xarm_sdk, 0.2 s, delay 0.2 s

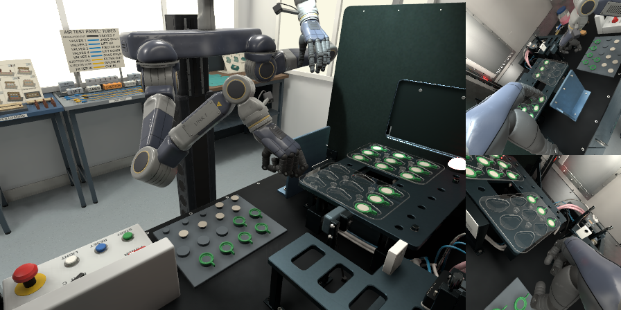R 524 -103 965, 1 1 -100, 93 36 2, 19, tips 17 23 106, 17 71 108, 6 43 74, -10 40 66, -21 39 59. L 310 211 1175, 0 0 -100, -89 47 0, 96, tips 15 12 123, 21 -106 124, 4 -106 125, -13 -107 122, -28 -104 102. Base. Camera 937 -563 1323, -72 54 -44, 60 80 0
right.set_servo_cartesian([524.2, -102.7, 964.9, 179.1, 0.0, 111.1])
right.set_gripper_position(169)
right.move_thumb(17.0, 22.9, 106.1)
right.move_index(17.1, 70.6, 108.2)
right.move_middle(6.4, 43.4, 73.9)
right.move_ring(-9.8, 40.1, 65.7)
right.move_little(-21.4, 39.3, 59.4)
left.set_servo_cartesian([310.0, 211.3, 1175.1, 179.9, 0.1, -117.7])
left.set_gripper_position(850)
left.move_thumb(15.0, 12.0, 123.1)
left.move_index(21.1, -105.7, 124.2)
left.move_middle(4.0, -106.2, 125.3)
left.move_ring(-12.5, -106.9, 121.5)
left.move_little(-28.1, -104.4, 102.2)
base.move(0.0, 0.0, 0.0)

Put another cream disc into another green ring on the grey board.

right.set_servo_cartesian([445.0, -142.8, 921.3, 180.0, -0.1, 107.3])
right.move_thumb(17.0, 22.9, 106.0)
right.move_index(17.2, 70.3, 108.2)
right.move_middle(6.4, 43.8, 73.4)
right.move_ring(-9.8, 40.2, 65.9)
right.move_little(-21.2, 39.5, 59.4)
left.set_servo_cartesian([310.0, 211.1, 1175.1, 179.9, 0.2, -117.7])
base.move(-0.1, -0.3, 0.0)
